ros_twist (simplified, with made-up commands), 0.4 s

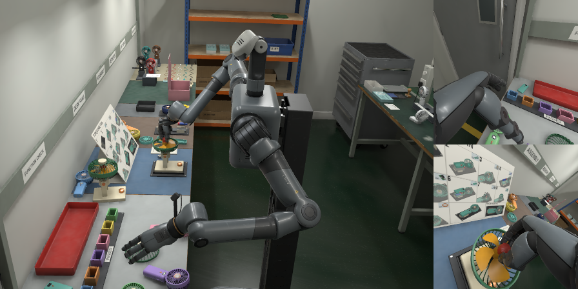R 466 -484 185, 0 1 -100, 58 -82 0, 18, tips 14 28 123, 25 62 124, 6 63 125, -14 43 56. L 395 404 233, 45 -46 -76, -71 -70 1, 96, tips 17 13 122, 29 -106 123, 6 -107 125, -18 -107 121. Base. Camera 143 1462 1128, 2 -90 -44, -100 -5 4

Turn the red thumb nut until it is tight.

right_twist: {linear: {x: 0.001, y: 0.000, z: 0.000}, angular: {x: 0.00, y: 0.00, z: 0.07}}
right_gripper: {position: 0.020}
right_thumb: {thumb_x: -0.021, thumb_y: -0.085, thumb_z: 0.032}
right_index: {index_x: 0.002, index_y: 0.037, index_z: 0.013}
right_middle: {middle_x: 0.000, middle_y: 0.045, middle_z: 0.019}
right_ring: {ring_x: 0.000, ring_y: 0.000, ring_z: 0.000}
left_twist: {linear: {x: 0.000, y: 0.000, z: 0.000}, angular: {x: 0.00, y: 0.00, z: 0.00}}
left_gripper: {position: 0.096}
left_thumb: {thumb_x: 0.000, thumb_y: 0.000, thumb_z: 0.000}
left_index: {index_x: 0.000, index_y: 0.000, index_z: 0.000}
left_middle: {middle_x: 0.000, middle_y: 0.000, middle_z: 0.000}
left_ring: {ring_x: 0.000, ring_y: 0.000, ring_z: 0.000}
cmd_vel: {linear: {x: 0.000, y: 0.000}, angular: {z: 0.000}}
